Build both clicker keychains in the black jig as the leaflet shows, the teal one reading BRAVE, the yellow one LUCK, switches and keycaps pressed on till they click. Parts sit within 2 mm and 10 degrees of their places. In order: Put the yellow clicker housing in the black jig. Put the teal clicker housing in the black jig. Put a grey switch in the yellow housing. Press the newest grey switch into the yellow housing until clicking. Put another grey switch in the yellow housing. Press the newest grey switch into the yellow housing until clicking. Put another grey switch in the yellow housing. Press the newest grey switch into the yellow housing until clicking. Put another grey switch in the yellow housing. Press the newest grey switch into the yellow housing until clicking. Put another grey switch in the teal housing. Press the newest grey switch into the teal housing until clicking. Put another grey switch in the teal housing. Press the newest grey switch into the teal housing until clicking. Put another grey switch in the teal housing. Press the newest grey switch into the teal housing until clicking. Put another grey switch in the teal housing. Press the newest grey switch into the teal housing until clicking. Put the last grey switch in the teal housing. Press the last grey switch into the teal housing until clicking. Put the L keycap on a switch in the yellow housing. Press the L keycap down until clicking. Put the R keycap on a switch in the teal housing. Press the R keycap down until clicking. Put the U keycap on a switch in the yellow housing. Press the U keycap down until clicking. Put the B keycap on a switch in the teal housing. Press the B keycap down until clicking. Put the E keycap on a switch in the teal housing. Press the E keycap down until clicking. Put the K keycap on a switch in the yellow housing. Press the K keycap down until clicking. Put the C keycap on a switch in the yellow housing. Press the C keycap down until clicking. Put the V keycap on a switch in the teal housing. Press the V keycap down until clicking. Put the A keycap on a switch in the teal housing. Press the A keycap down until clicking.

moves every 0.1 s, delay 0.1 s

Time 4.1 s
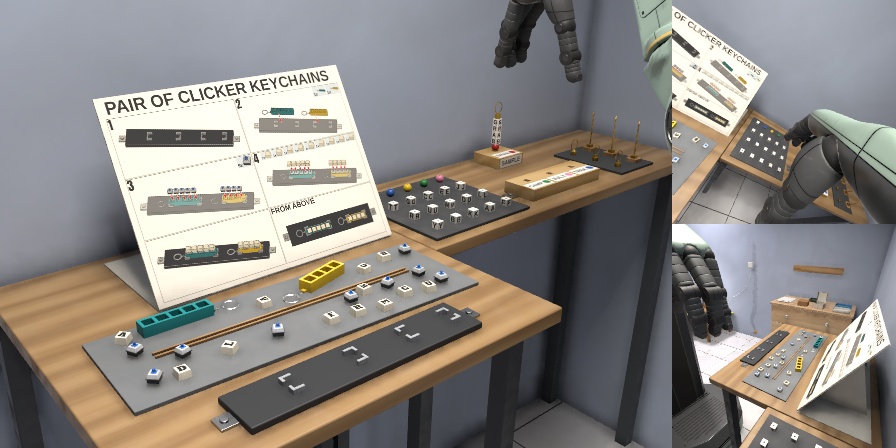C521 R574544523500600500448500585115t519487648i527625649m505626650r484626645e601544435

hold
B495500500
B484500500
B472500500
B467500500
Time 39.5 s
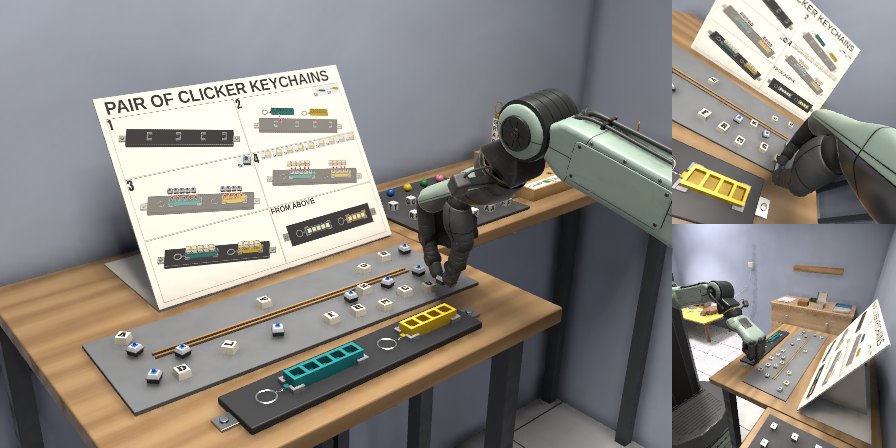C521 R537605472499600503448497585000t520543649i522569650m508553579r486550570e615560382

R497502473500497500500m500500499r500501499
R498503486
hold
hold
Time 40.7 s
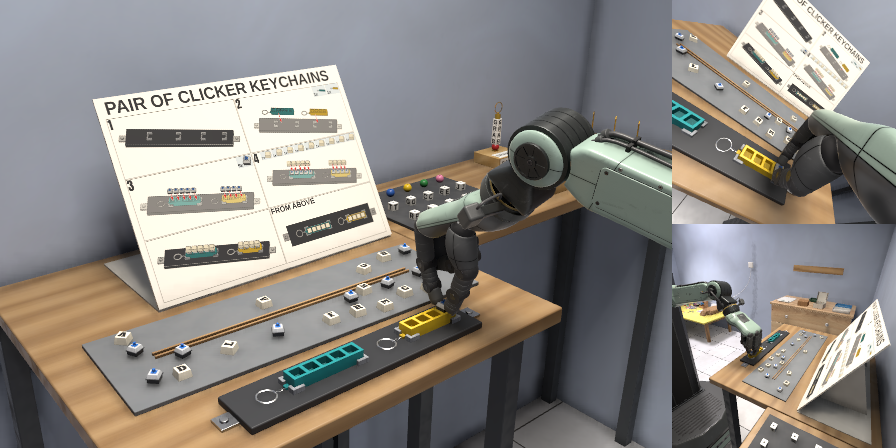C521 R536608462500600504444496583000t520543649i522569650m508553578r486551569e619559378

Rt500499500i500501500
hold
Rt500499500
Rt500499500i500501500
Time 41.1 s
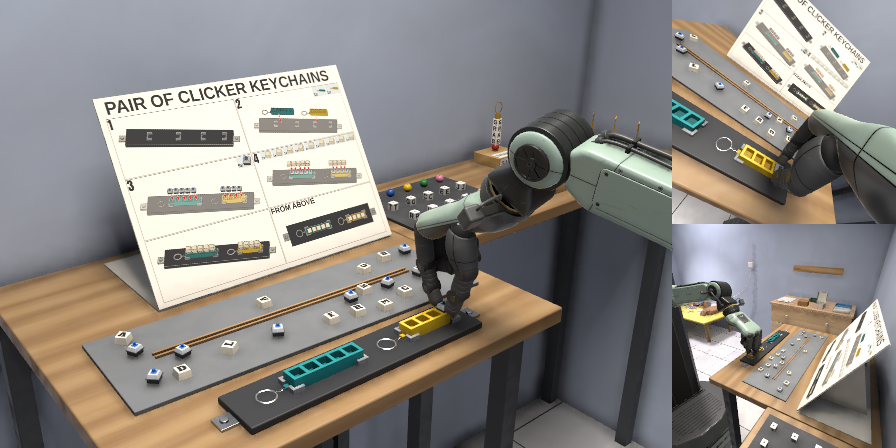C521 R536608462499600504444496583001t519541649i522570651m508553578r486551569e619559378

Rt500497500i499503500
Rt500493499i499507499m500500502r500499503
Rt500495500i499505500m500499506r500499506
Rm500500505r500498507
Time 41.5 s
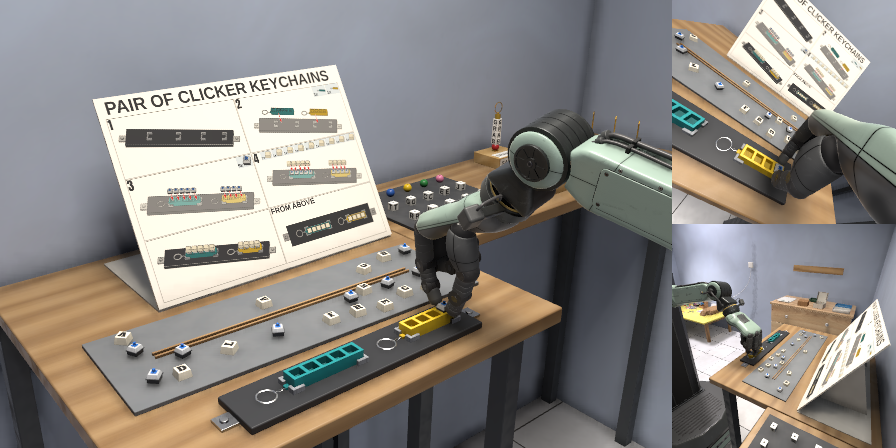C521 R536608462500600504444496583006t519538649i521573650m508553579r486550570e619559378

R500499500r500499506
R500494501m500500503r500499504
R499489502t500501500m500500503r500500503
R496488507
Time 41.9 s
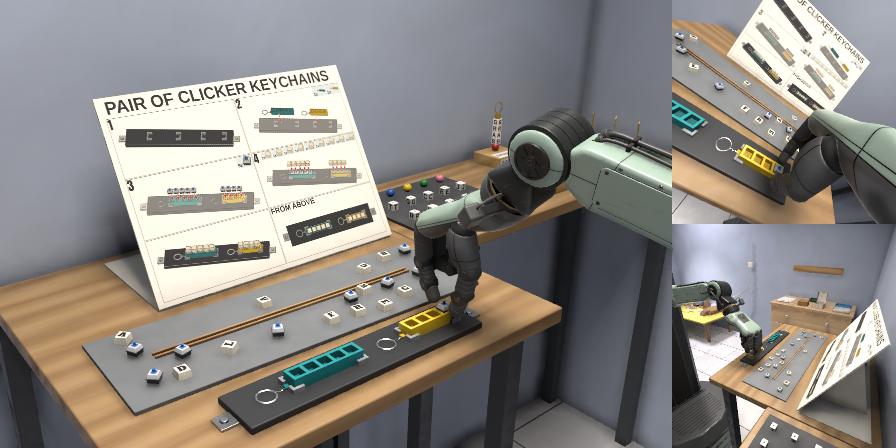C521 R536607462499600504444496583011t519535649i521577651m508553584r486548578e619559378

R494490511m500500503
R494495511m500500503
R495500509
R497503505m500500502
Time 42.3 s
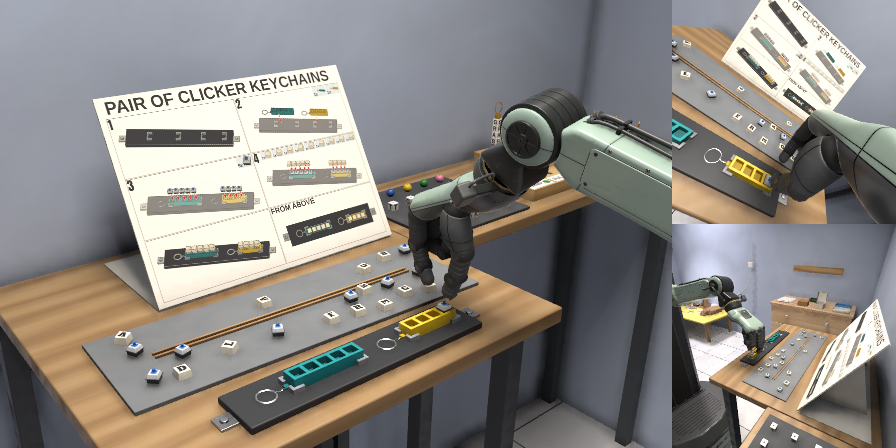C521 R534603466500600504444496583009t519536649i521577651m508552588r486548579e616560381

R499505502
R500509500
R501511499
R501512499
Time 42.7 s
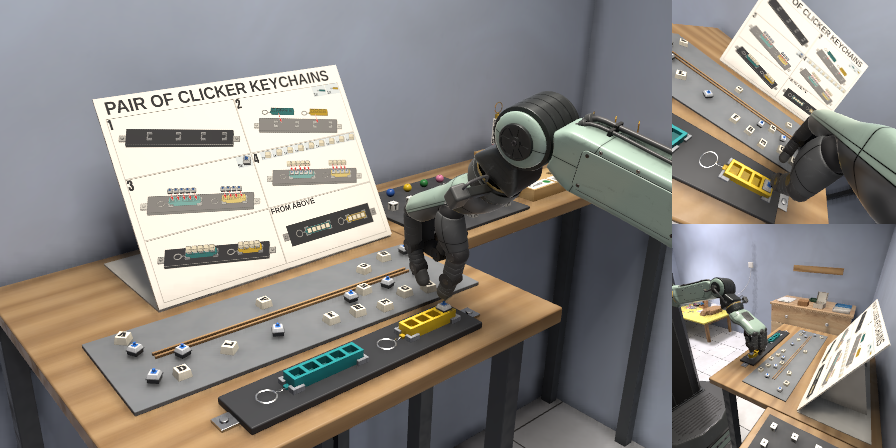C521 R533604467499600504444496583009t519536649i521577651m508552590r486548579e614560382

hold
Rt501499500
hold
R501510500
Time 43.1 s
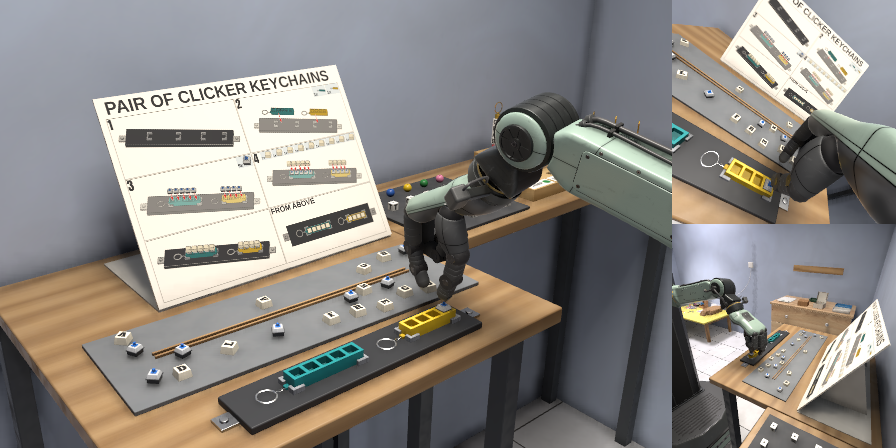C521 R533604467499600504444497583009t519536648i521577651m508552590r486548579e614560383

R501503500
R501496502t502499501
R499494510
R498495521501501500500t500499500
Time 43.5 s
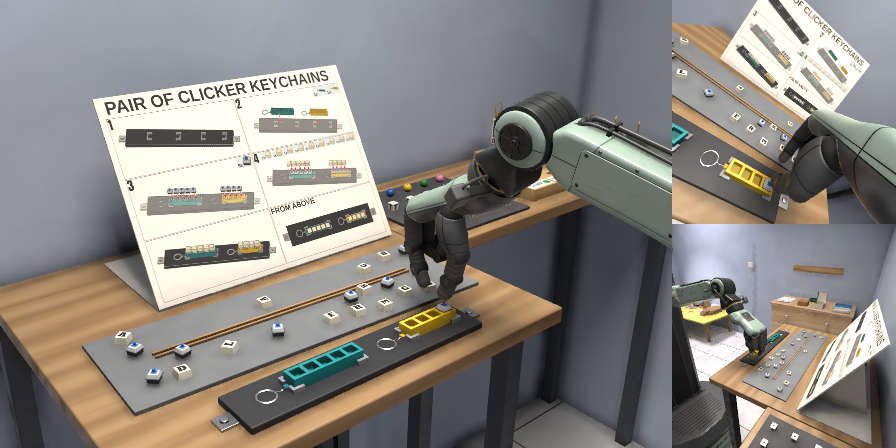C521 R533604467500600503444497583009t520536648i521577651m508552590r486548579e614560383

R497498536500503500500t499500500
R495500549499504500500
R493501559498504500500
R493501563499504500500t500501500
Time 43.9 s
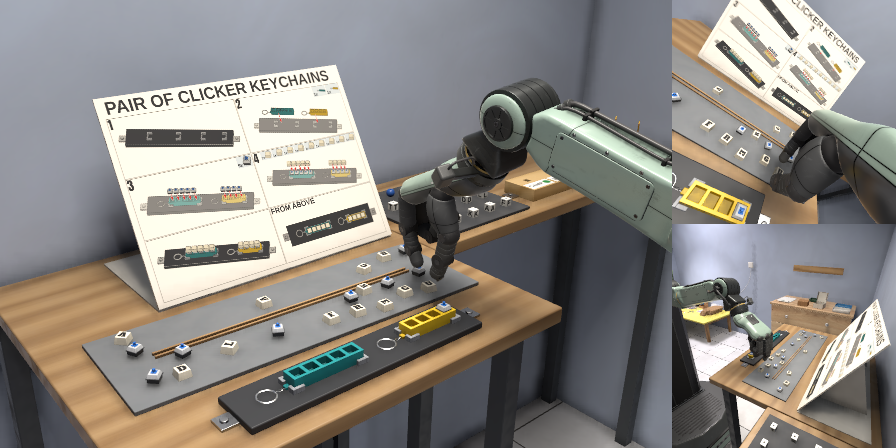C521 R531603485500600502448498585010t520535649i521577651m508552590r486548579e602559397

R493502560499505500500
R494505554499504500500
R496506540500503500500
R498505526
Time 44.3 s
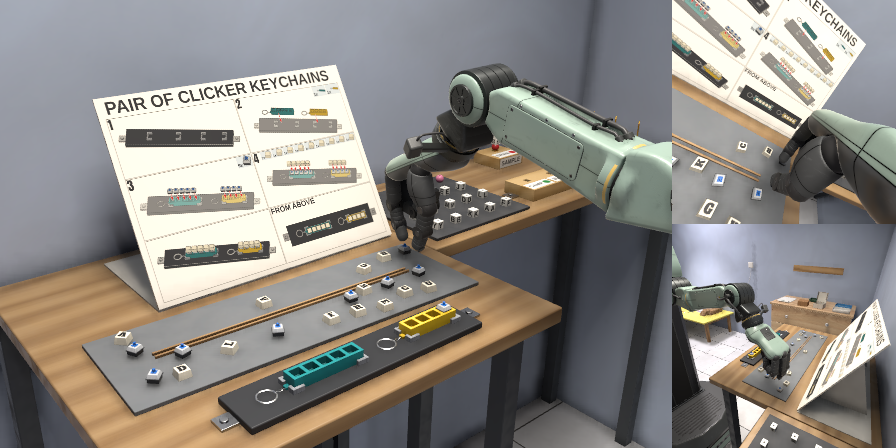C521 R528605511500600499453501588009t520536649i521577651m508552590r486548579e592553416

R499502513
R499500504501501501500
hold
R500500499
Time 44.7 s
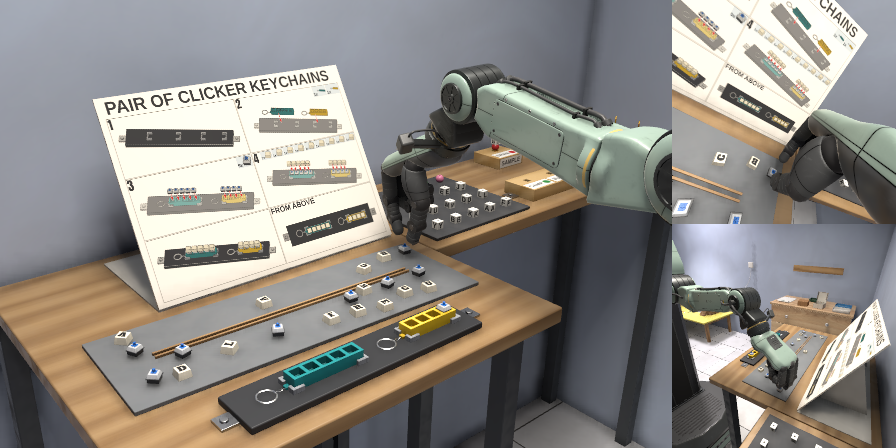C521 R528606516500600499454500589009t520536649i521577651m508552590r486548579e591552418

R500501500
R500505500
R500510500
R500511500
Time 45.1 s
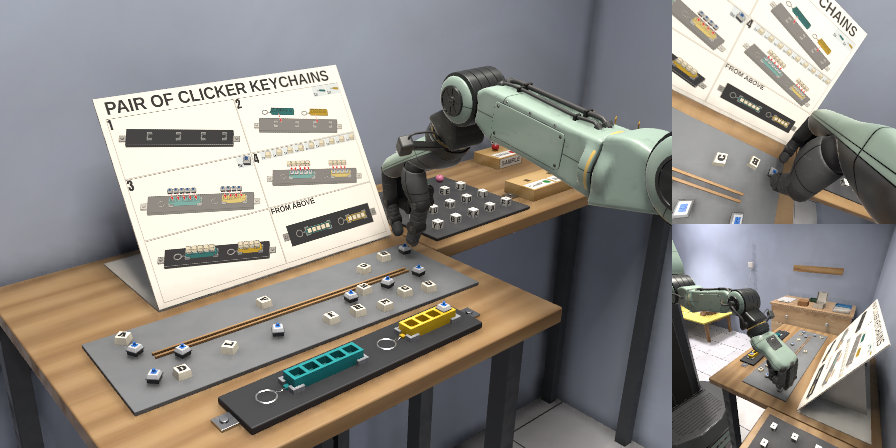C521 R528607516500600500454500589009t520536649i521577651m508552590r486548579e591552418

R500509499
R500506500
R500504500t500502500i501497500
Rt500505500i501493500
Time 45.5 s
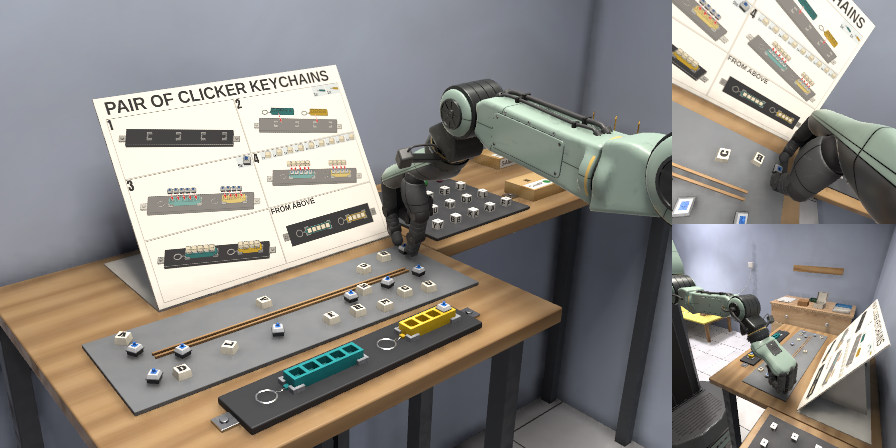C521 R527611516500600500454500589009t520536649i521577651m508552590r486548579e591552418

hold
Rt500505500i501493500
Rt500505500i501493500
Rt500502499i500496499
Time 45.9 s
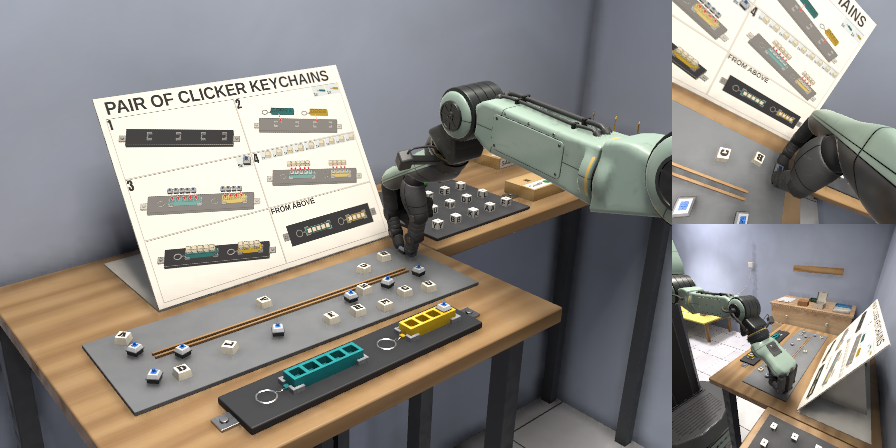C521 R527611516500600500454500589002t520540649i522570651m508552590r486548579e591552418

Rt501505498i501493497m500500497r500500498
Rt501506498m500499496r500500496
Rt500509498i501492498
R500499500m500500496r500500496
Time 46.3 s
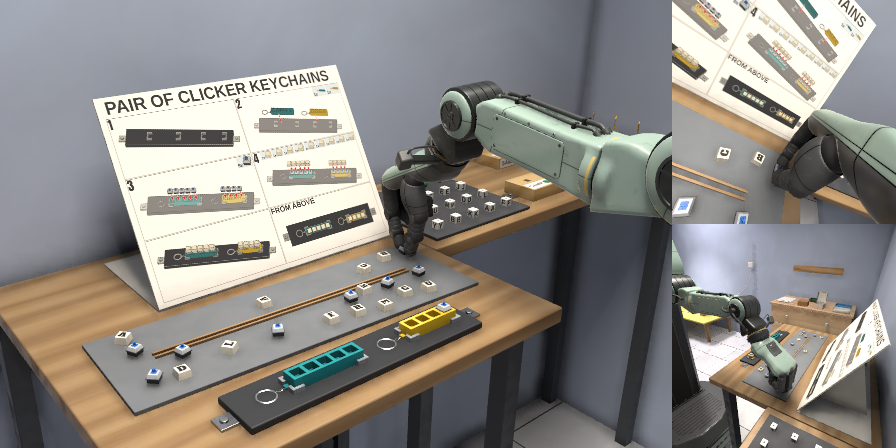C521 R527611516500600500454500589000t520541649i522568650m508552587r486549577e591552418

R500497499m500500496r500500497
R500495497t501507498m500500496r500500497
R501492491m500500496r500501497
R502488476501498500500
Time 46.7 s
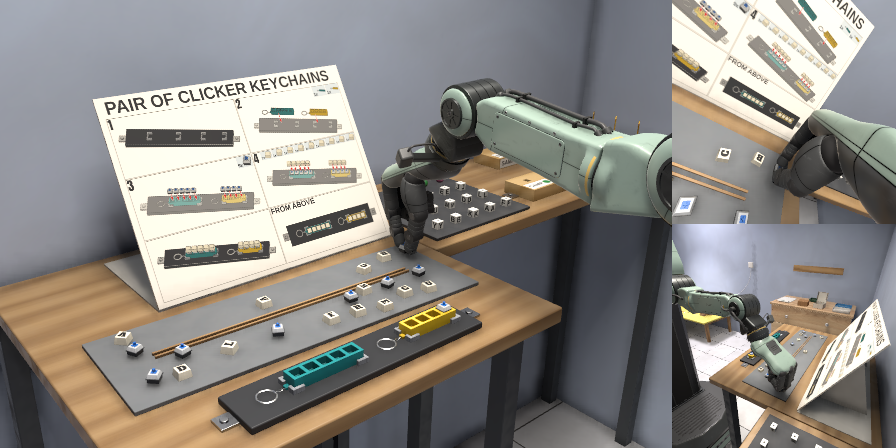C521 R528610515500600500454500589000t519542649i522568651m508552582r486549573e592552417

R503486458501497500500
R504486443501497500500m500501498r500501498
R505487434501496500500
R506491429500496500500
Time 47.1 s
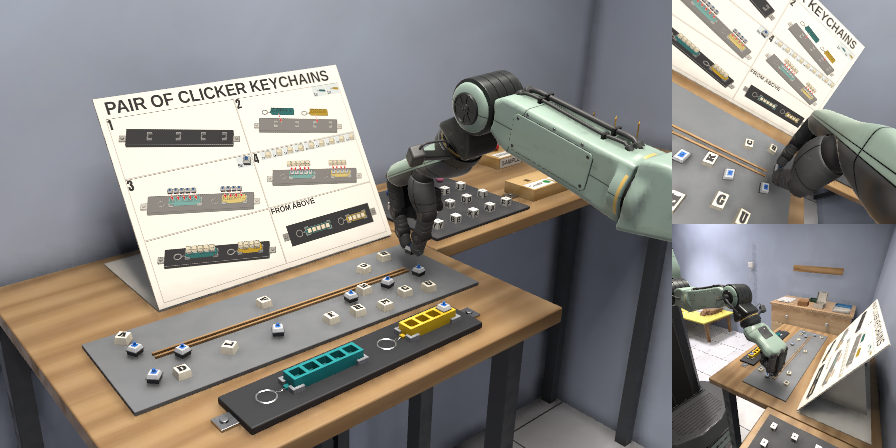C521 R529604498499600502452498587000t519542649i522568651m508552579r486550571e598557404

R505496429500496500500
R505503437500496500500
R504508448499497500500
R503509467499498500500
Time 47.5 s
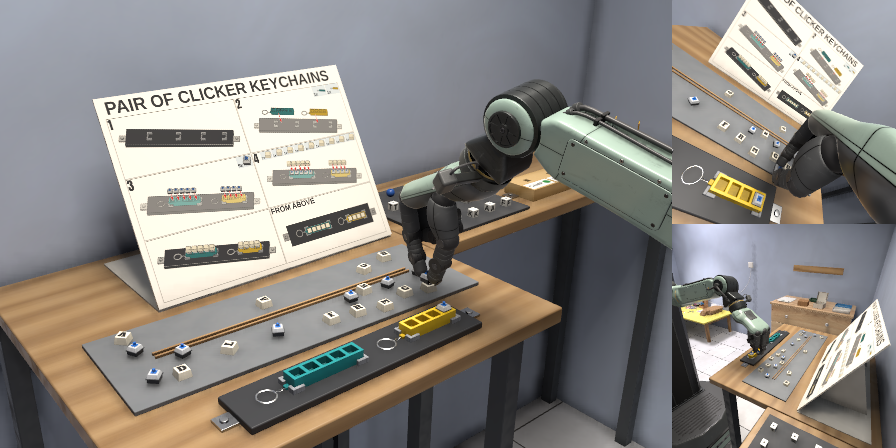C521 R532602469499600504447496584000t519542649i522568651m508553578r486550569e613560384

R501508485
R500505495499499501500
hold
hold
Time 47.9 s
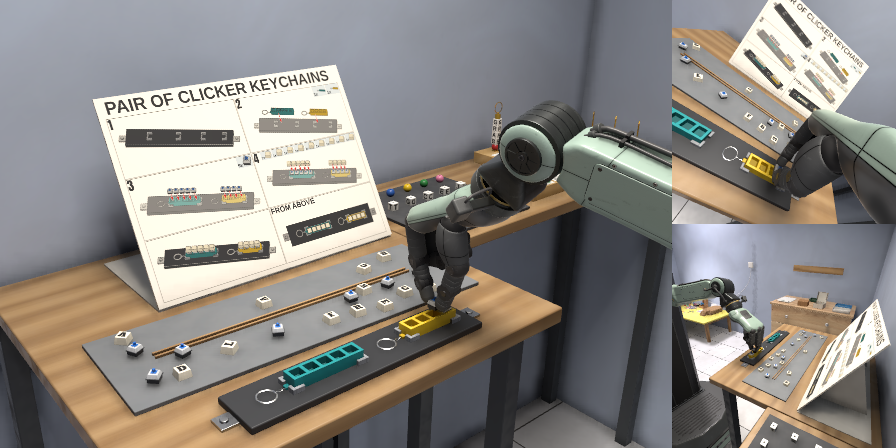C521 R532605460498600504445496583000t519542649i522568651m508553578r486550569e619559379

hold
R499503499502501500500
R498505499504501499500
R499505499
